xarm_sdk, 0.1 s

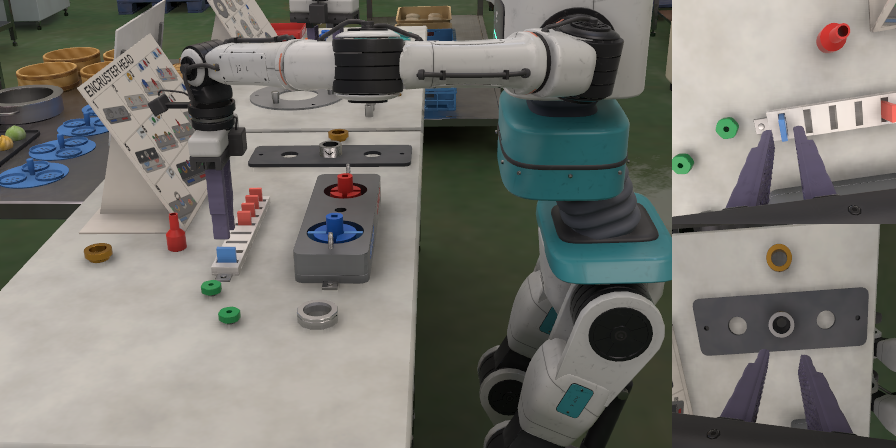R 460 -300 173, 0 0 -100, -98 22 0, 35. L 573 202 75, 0 0 -100, -1 -100 0, 24. Base. Camera 249 1441 633, 11 -91 -41, -99 -10 -4
right.set_servo_cartesian([460.4, -300.1, 173.1, 180.0, 0.1, -102.5])
right.set_gripper_position(232)
left.set_servo_cartesian([573.4, 202.0, 74.6, 179.8, -0.1, -0.7])
left.set_gripper_position(157)
base.move(0.0, 0.0, 0.0)

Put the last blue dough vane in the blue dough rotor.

right.set_servo_cartesian([460.7, -300.0, 173.0, 179.9, 0.1, -102.5])
left.set_servo_cartesian([572.8, 202.8, 53.6, 179.8, -0.1, -0.7])
